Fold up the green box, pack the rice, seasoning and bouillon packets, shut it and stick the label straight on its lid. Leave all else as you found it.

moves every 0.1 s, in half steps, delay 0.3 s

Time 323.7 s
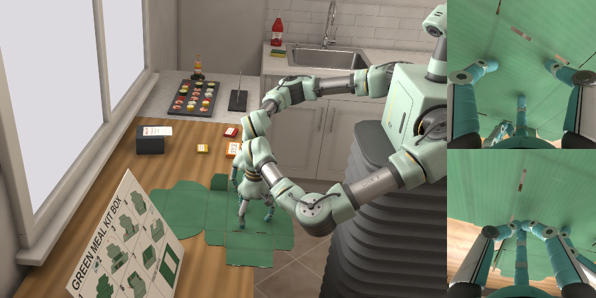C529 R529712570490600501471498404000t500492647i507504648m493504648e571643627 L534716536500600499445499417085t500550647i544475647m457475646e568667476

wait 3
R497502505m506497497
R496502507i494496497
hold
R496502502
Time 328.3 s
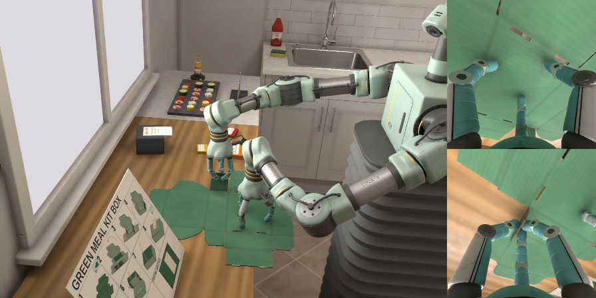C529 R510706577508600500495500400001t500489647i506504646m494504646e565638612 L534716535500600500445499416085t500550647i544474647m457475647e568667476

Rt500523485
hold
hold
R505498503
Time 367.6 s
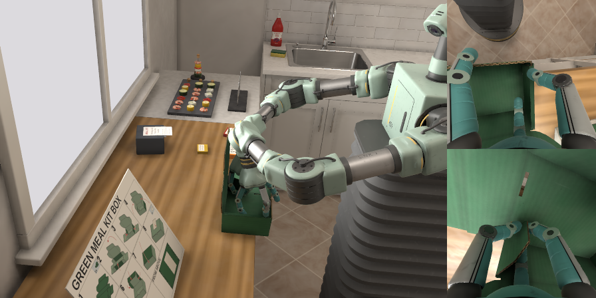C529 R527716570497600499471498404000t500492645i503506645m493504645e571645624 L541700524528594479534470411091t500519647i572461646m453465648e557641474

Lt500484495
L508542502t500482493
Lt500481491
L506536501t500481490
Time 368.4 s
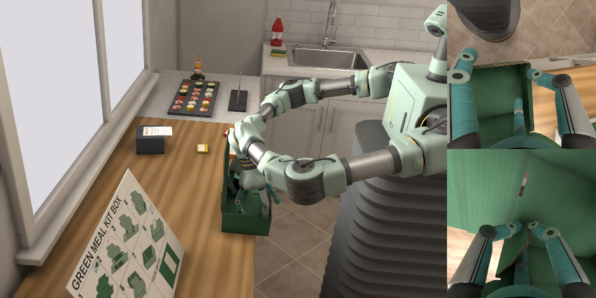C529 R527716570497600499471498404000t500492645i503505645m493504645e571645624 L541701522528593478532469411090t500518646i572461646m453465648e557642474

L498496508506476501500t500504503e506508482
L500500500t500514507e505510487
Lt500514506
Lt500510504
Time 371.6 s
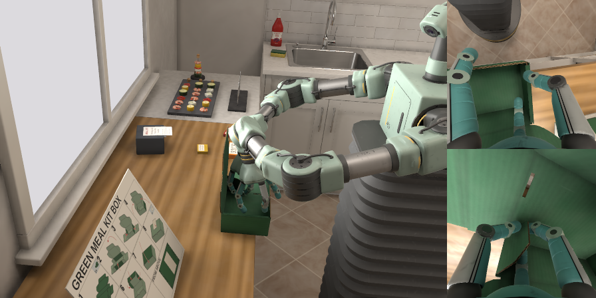C529 R527716571491600500478498402004t500490644i504508644m491506645e572645627 L541695522527594480530472409085t500511647i572461646m453465648e556637473

R517446519503474499500t500499501i503499501m499499500 L474486434527532504500t500502500
R516408500t500501501i504501501m498500500 L475496436525534505500
R511406465494500503500t500500501i504501501m498501500 L476500438524536507500
R505434431486508504500t500499501i504500501 L476502438523538509500
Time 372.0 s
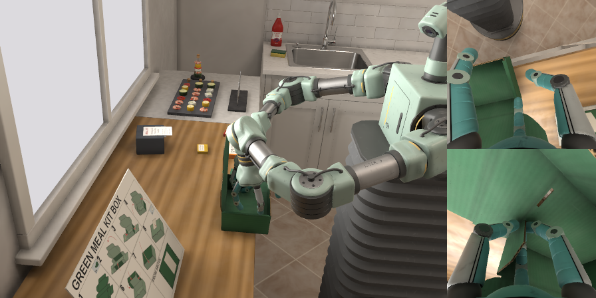C529 R529715576490599501501501400007t500487645i507508645m490506646e574645633 L536690512524597493515490402089t500517647i572461646m453465648e560639458

R498470397479514504500 L475502436521538508500
R490496386476518505500 L475502436521536508500
R492542414482514503500i501500500m500501501 L475502436521536508500
R497584457489508503500t500499500i501500500 L473502440523536509500
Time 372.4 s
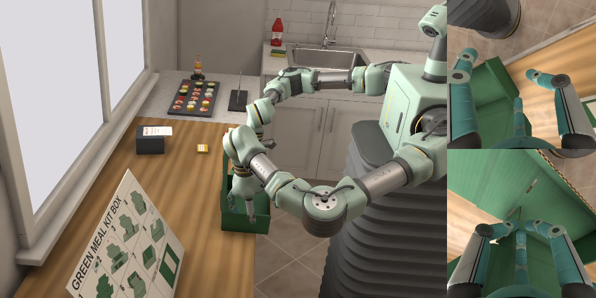C529 R530702570488599496501496400011t500486646i511508646m488506646e572636634 L531690502520598503493504400090t500517647i572461646m453465648e565644449

R502592492i501500500m499501500 L466506455523538509500
R503572502 L458510473523536509500
R501550503m499500500 L451514485523536509500e492518530
R500544500501500498500i501500500 L448516486524536510500e485510533
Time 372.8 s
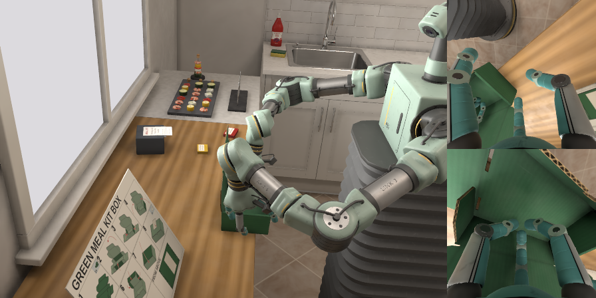C529 R528710556485598488494487401013t500486646i512508646m488507647e570642625 L526690490517598512472517406090t500517647i572461646m453465648e570649443

R500538500503500488500t500498502 L446516485524536510500
R498538499505500475500t500498502i499498500m503499499 L446516485524534507500
R497536498509500466500t500501500i494494498m508496496 L459514490516524505500
R499536497509500466500t500505498i489491494m513493492
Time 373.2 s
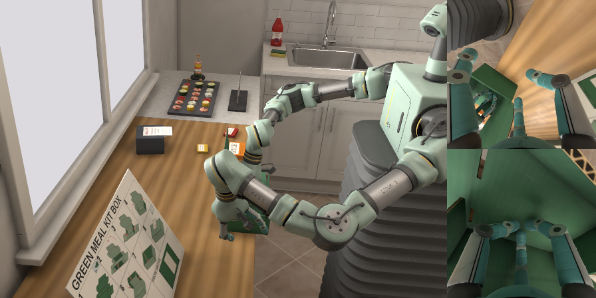C529 R528716556485598488494487401012t500488644i511508645m487508646e572649624 L517693488516596523451528417090t500517647i572461646m453465648e570653446

R502534497508500475500t500506498i488491493m513492492
Rm509495495
Rt500503500i491494495m509495496
R511528502499500497500t500504499i490494494m510494495
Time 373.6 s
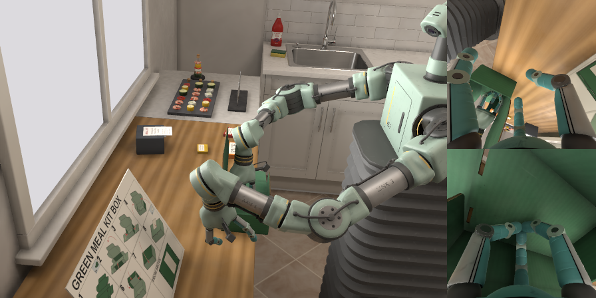C529 R527717556502600492492492401000t500493641i506504642m493504642e569647616 L511695486518594530440534428090t500517647i572461646m453465648e567653452

hold
Ri491494495 L500500500
hold
Rt500503500m509495496 L485500514504506500500
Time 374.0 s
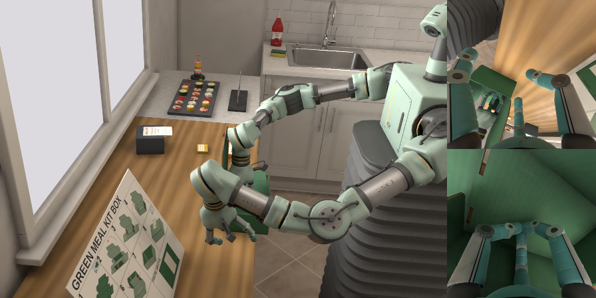C529 R527717556505600493491493401000t500493641i506504642m494504641e568646613 L511695486517594529440534427090t500517647i572461646m453465648e568653451

L459502539511514502500
L448504569515518502500
Ri492495495m508495496 L469504593511514502500
L508500590
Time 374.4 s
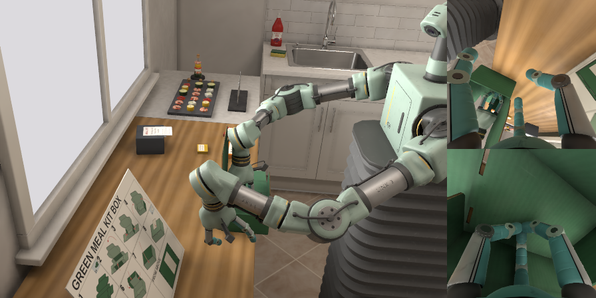C529 R527717556505600493491493401000t500493641i506504642m494503641e568646613 L510695487518594530439535429090t500517647i572461646m453465648e567653452

Rt500502500i493496496m507496497 L550496553499500502500
L582494518495494504500
L597494508490484508500e559556419
L594492525484476512500
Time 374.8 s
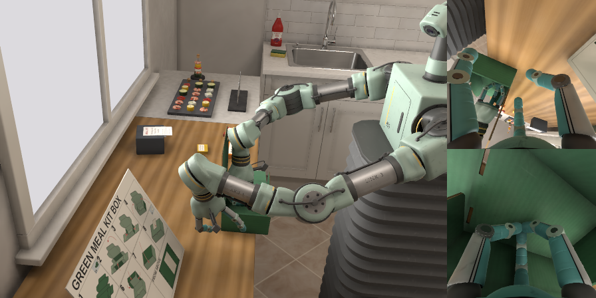C529 R527717556505600492491493401000t500493641i506504642m494504641e568646613 L506696501520592534433538436090t500517647i572461646m453465648e562651465

L576488549480470511500
L548486565473468510500
L515482578473466507500
L483484580472464504500
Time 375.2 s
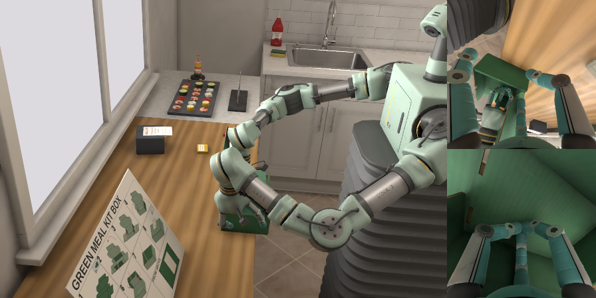C529 R527717556505600493491493401000t500493641i506504642m494503641e568646614 L521695504510595529439529427091t500517647i572461646m448469648e571660453

L456490579474464501500
L446498565478468499500e452468597
L460500541485478498500
hold
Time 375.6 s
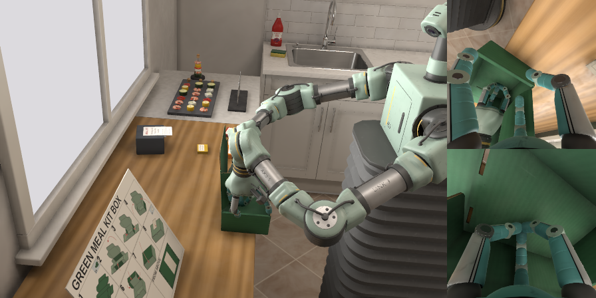C529 R527717556505600493491493401000t500493641i506504642m494503641e568646613 L523692515501599515455514412087t500517647i572461646m455468649e568657455

L494498503
hold
hold
hold
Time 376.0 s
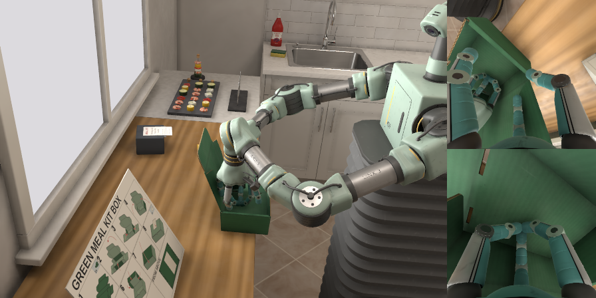C529 R527717556505600492491493401000t500493641i506504642m494503641e568646613 L517692522500600507466507406085t500517647i572461646m460466648e562653467

hold
L508496502
L538486506496500500500
L571476509491500499500
L593468508488500500500
Rt500503500i492495496m508496496 L596462498488500500500
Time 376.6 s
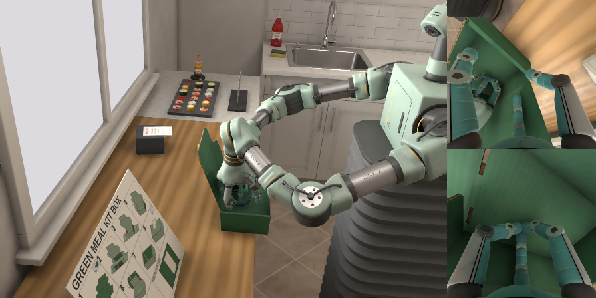C529 R527717556505600493491493401000t500493641i506504642m494503641e568646613 L518692522500600507466507406085t500517647i572461646m459467648e562653467

L587454479e499450451
L569452466e504456449
L540466470
L518482485
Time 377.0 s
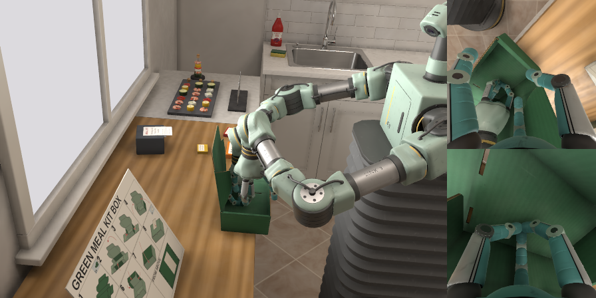C529 R527717556505600492491493401000t500493641i506504642m494503641e568646613 L531688523499600502466501406089t500517647i572461646m454465648e562647461

Rt500502500i493495496m507496497
hold
hold
hold
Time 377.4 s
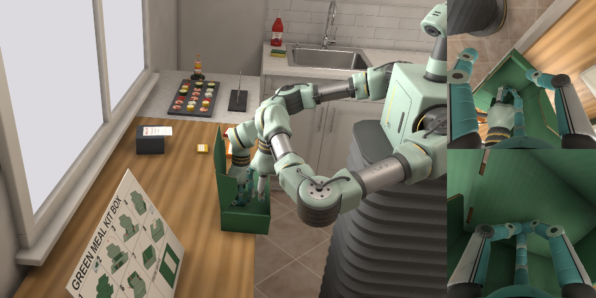C529 R527717556505600493491493401000t500493641i506504642m494504641e568646613 L540682518499600500466500406089t500517647i572461646m453465648e562641454

hold
L500496500
hold
hold
hold
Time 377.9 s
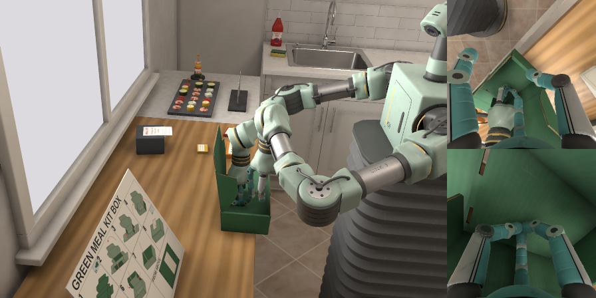C529 R527717556505600493491493401000t500493641i506504642m494504641e568646613 L540682518500600500466500406089t500517647i572461646m453465648e562641454

Lt500495500i497500500m501509499
Lt500493500i493502502m512515500
Li484508505m506510502
Li484509505m506505503
Li484509504m507504503
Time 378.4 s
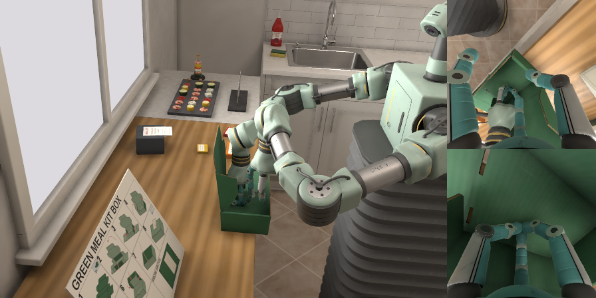C529 R527717556505600493491493401000t500493641i506504642m494504641e568646613 L540681518500600500466500406084t500515647i570461647m454469648e562641454

Li484509502m509505501
Li484509501m511507500
Li484509500m511507499
Li484509499m511507499
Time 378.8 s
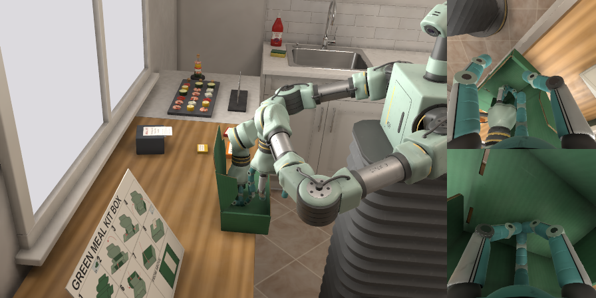C529 R527717556505600493491493401000t500493641i506504642m494504641e568646613 L540681518500600500466500406060t500510647i552470652m463478651e562641454

Li484509498m511506499
Li486508498m511506499
Li487507498m511506498
Li488507498m511506497
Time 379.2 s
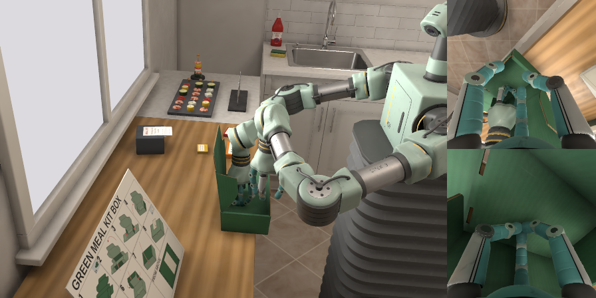C529 R527717556505600493491493401000t500493641i506504642m494504641e568646613 L540681518500600500466500406035t500510647i533481652m476486650e562641454

R511526502499500497500 Li488507497m508505497
R508522502497500505500 Li489506497
R507516504495500513500
R503510506493500519500
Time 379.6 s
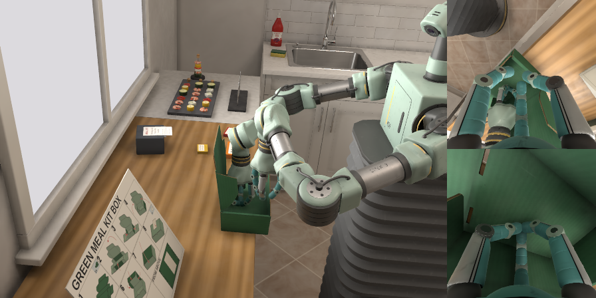C529 R527717556505600493491493401000t500493641i506504642m494504641e568646613 L540681518500600500466500406014t500510647i518490650m488493648e562641454

R500504507492500521500 L500500504502498501500i498501499
R500486507494500522500t500501501i494496497m506497497 L492512525510490503500
R504464509495500520500i494497497m506497497 L485524549522482506500
R517434522495496513500t500501501i495497498m505497498 L481534568530476508500
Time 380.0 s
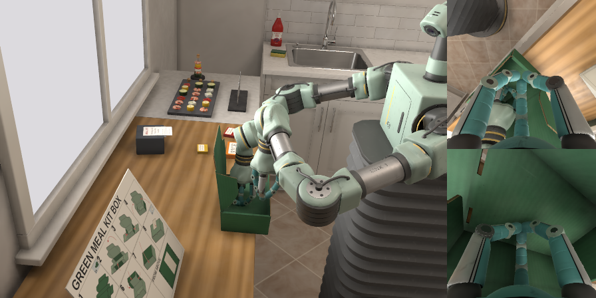C529 R527717556497599490492489401000t500493641i506503642m494503642e569647617 L540682518500600500466500406005t500510647i509494647m491495647e562641454

R533410535495492501500t500493504i507504504m493504504 L480536574531476511500e521588540
R546400548496488495500 L472546572524478510500e523590553
R550404553499486490500 L462556568518480508500e522586566
R553428568509480489500 L456570560510482506500e522578573
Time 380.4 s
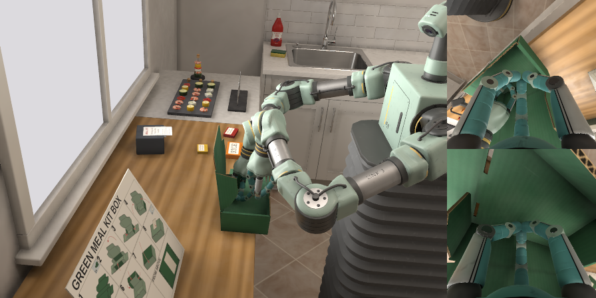C529 R527711558487598487494486401000t500492643i507504643m493503643e571646624 L537686526496599512476511404004t500510647i509495647m491495647e563648457

R557456582519476488500 L455582550506486506500
R561476594526472487500 L469596533
R559484590525472489500 L485604514
R544488563518480492500 L499590502
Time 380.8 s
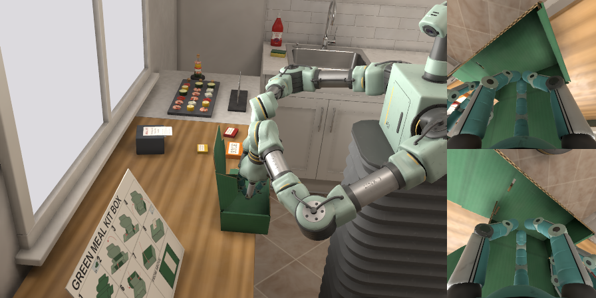C529 R536696568493599487503487401014t500485647i513507647m487507646e573635636 L530696538490597522487520403004t500510647i509495647m491495647e567662466

L503568499
L503550499
L499542502
L502536501t500503502
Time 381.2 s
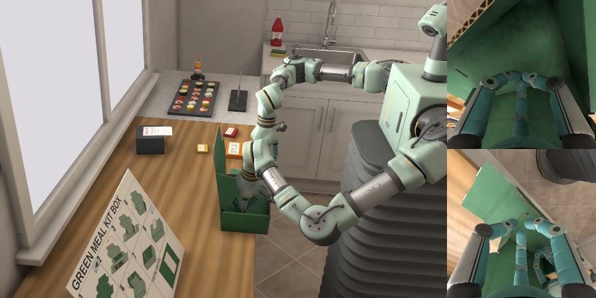C529 R545694582499600499517499401014t500485647i513507647m487507646e577628645 L527713542489597522489521403004t500510647i509495647m491495647e573673473

Lt500506504i501502501
Lt500511506i503504502
L501532505t500513507i504507502
Lt500515508i505509502
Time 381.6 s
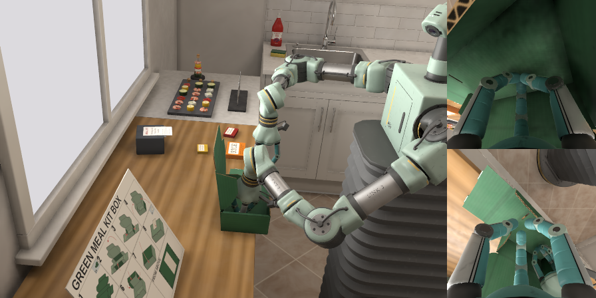C529 R546693582499600500518500402014t500485647i513507647m487507646e577628645 L527716541487597523488521403000t500505644i506493645m491495647e575675474

Lt500515508i507510502
Rt500498500i507504500m493505500 Lt500516508i509509503
hold
Rt500498500i515509505m487508504
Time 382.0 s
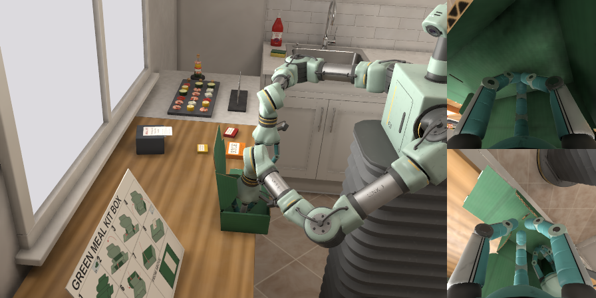C529 R546693582500600500517500402014t500485647i513507647m487507646e577628645 L526716542488597523488521403000t500507645i506495646m491495647e575675474

Ri515509504m485509504
Ri515509503m485508503
Ri516509502m488507501
Ri516509501m488506500
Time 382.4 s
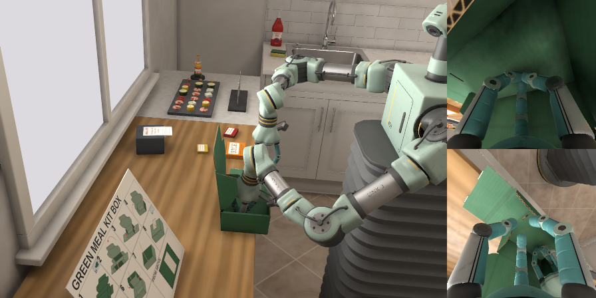C529 R546693582500600500517500402031t500483647i523513649m477513649e577628645 L526715542488597523488521403001t500508646i506497647m491495647e575675475

Ri516509500m489506499
Ri516509499m489506499
Ri516509498m489506498
Ri516509497m489506498
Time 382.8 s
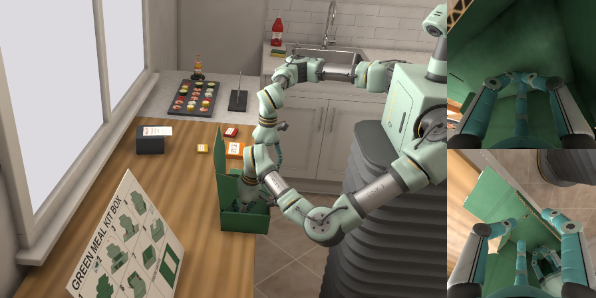C529 R546693582500600500517500402057t500483647i542524652m462522650e577628645 L526715542488597523488521403001t500508646i506497647m491495647e574675475

Ri513508496m490506497
Ri511506497m493505498
Ri508505498
hold
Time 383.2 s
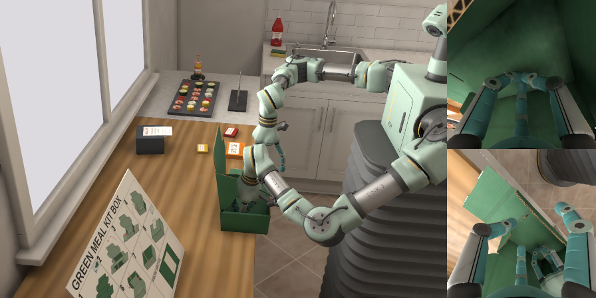C529 R546693582500600500517500402081t500483647i561535650m449529648e577628645 L526715542488597523488521403001t500508646i506497647m491495647e574675475

hold
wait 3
R526506522501494498500
R552512546501488498500
R575518567500482500500
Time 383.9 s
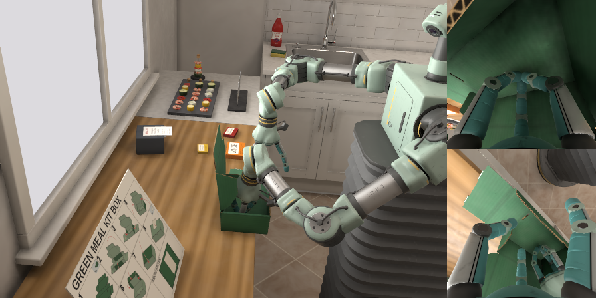C529 R546693582500600500517500402093t500483647i571541647m444533647e577628645 L526715542488597523488521403001t500508646i506497647m491495647e574675475

R580518572500482500500
R581520571500482500500
R576522565501484498500
R552538546501488498500
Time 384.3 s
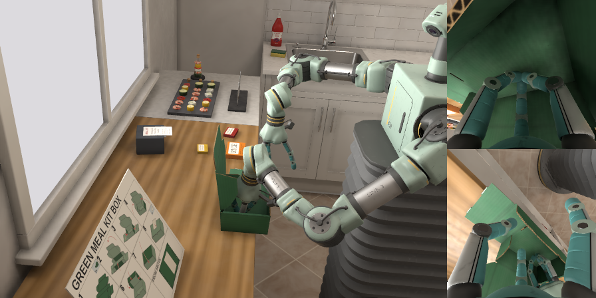C529 R555695590499600500524500403093t500483647i571541647m444533647e582629651 L526715542488597523488521403001t500508646i506497647m491495647e574675475

R524552526
R506566510
R493566505
R468548502
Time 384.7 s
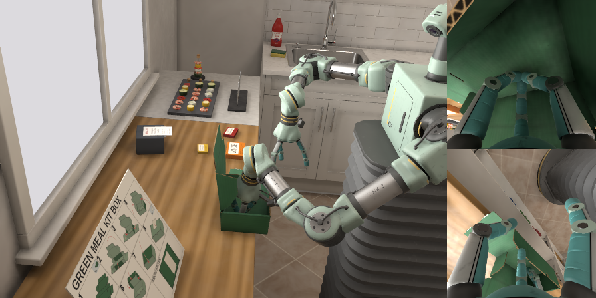C529 R567700600499600500533500406093t500483647i571541647m444533647e594632663 L526715542487597523488521403001t500508646i506497647m491495647e574675475

R442526501
R423506490
R418500478m499499500
R427496458m497498499
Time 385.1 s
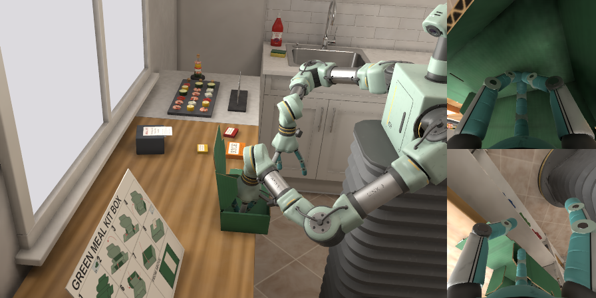C529 R565710601500600501533500406093t500483647i571541647m444533647e596639663 L526715542488597523488521403001t500508646i506497647m491495647e574675475

R441496442m496498499
R462496427m495499499
R481500422m495501499e456512440
R504500419m496504499
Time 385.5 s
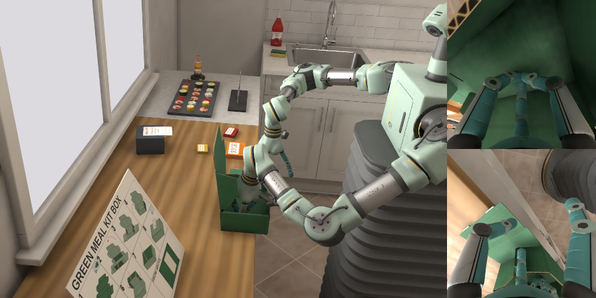C529 R552711597500600500533500406093t500483647i571541647m444531647e589639656 L526715542488597523488521403001t500508646i506497647m491495647e574675475

R524502424m498506499
R543502435m502507500
R554502448m505506501
R542502467m508503501
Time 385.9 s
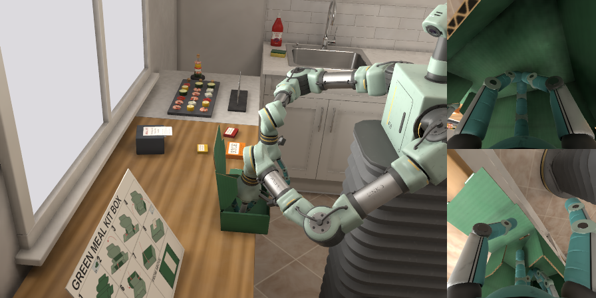C529 R550710583500600501533501406095t500483647i571541647m440532646e581641646 L526715542488597523488521403001t500508646i506497647m491495647e574675475

R524494486498500499500m508499502
R510458503m508495501
R508420518m510494501
R510414550492500502500
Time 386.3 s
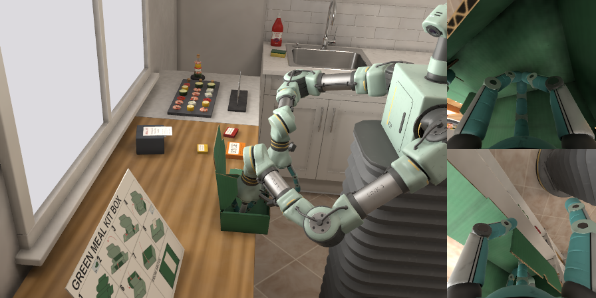C529 R557711575499600501533501406095t500483647i571541647m442536647e578641641 L526715542488597523488521403001t500508646i506497647m491495647e574675475

R511440585485500505500m508497500
R510480617478502510500m503501499
R507506631472504512500m495503499
R503530634471504511500m493504500
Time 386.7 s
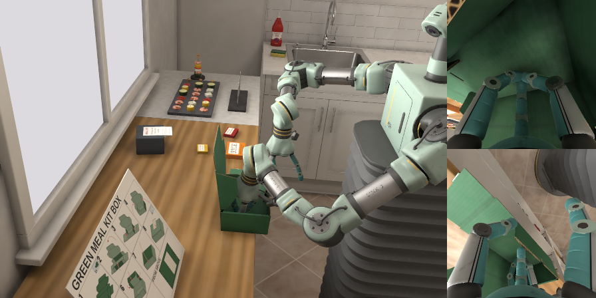C529 R559699579499600498532499405089t500483647i571541647m449529647e578634645 L526715542488597523488522403001t500508646i507498647m491495647e574675475

R499546629469502510500m493503500
R495560624471500511500
R494566622471500511500
R493568619471500511500
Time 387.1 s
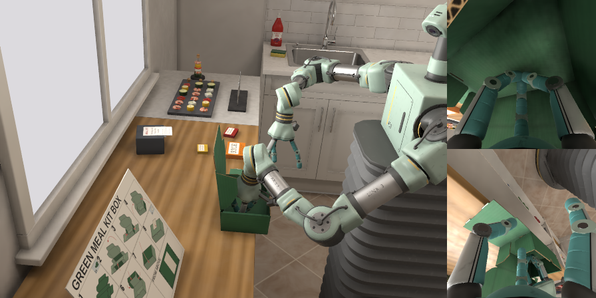C529 R560701601492598482531485406092t500483647i571541647m446532647e600636667 L526715542487597523488521403001t500508646i507498647m491495647e574675475

R493564614472500509500
R495546580480500507500
hold
R496504507
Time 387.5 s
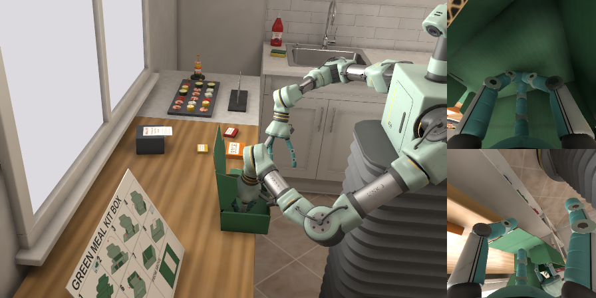C529 R560712621486593465532470410094t500483647i571541647m444533647e622639678 L526715542487597523488521403001t500508646i507498647m491495647e574675475

hold
hold
hold
R498500499
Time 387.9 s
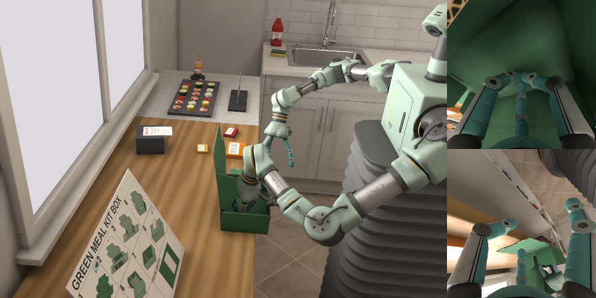C529 R560716629484590458533465412094t500483647i571541647m444533647e629639680 L526715542487597523488521403001t500508646i507498647m491495647e574675475

hold
R498500496
hold
R498500496
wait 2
R498532499
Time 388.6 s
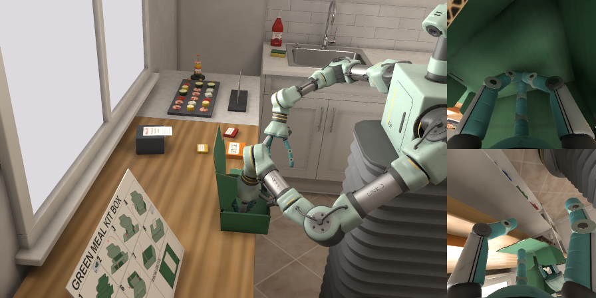C529 R560716629484590459533465412094t500483647i571541647m444533647e628639680 L526715542487597523488521403001t500508646i507498647m491495647e574675475

R500564500
R500590500
R498588499500502500500
R496564486
R497534470
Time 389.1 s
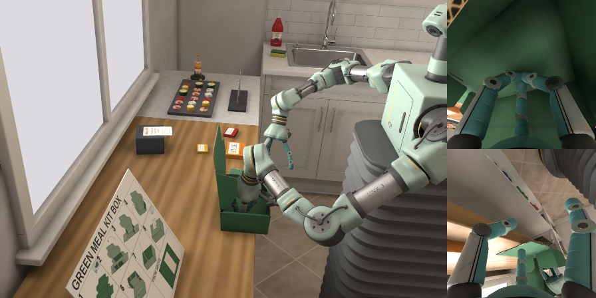C529 R560721629484590459533465412094t500483647i571541647m444533647e628641679 L526715542487597523488521403001t500508646i507498647m491495647e574675475

R495502458
R496482451
R494448462
R492418474
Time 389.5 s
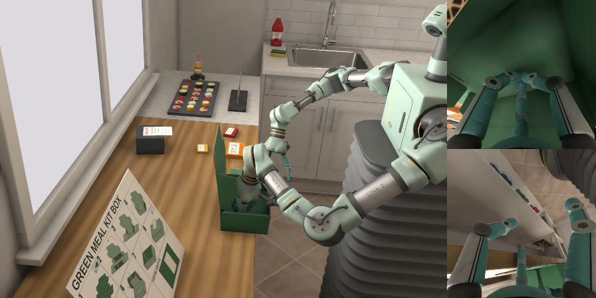C529 R559733627484590459532465412094t500483647i571541647m444533647e626648676 L526715542487597523488521403001t500508646i507498647m491495647e574675475

R476402474
R460406461m499501499
R441422447
R429440443498500499500m498502498
